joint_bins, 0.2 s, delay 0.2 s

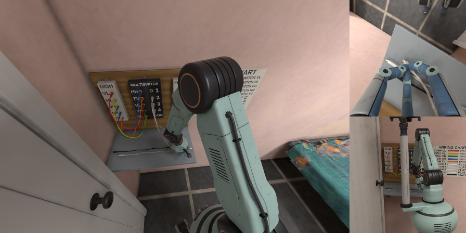R joints -5 28 125 139 -27 154, 376 -39 868, 1 -28 -96, 36 89 -26, 0, tips 0 -3 144, 9 4 145, -9 3 145. Torso joints 288. Base. Head -25 43. Camera 47 175 1544, 66 -31 -69, -42 -91 0

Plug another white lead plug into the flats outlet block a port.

128 127 128 129 128 127 39 128 124 129 133 131 130 123 131 130 128 128 128 128 128 128
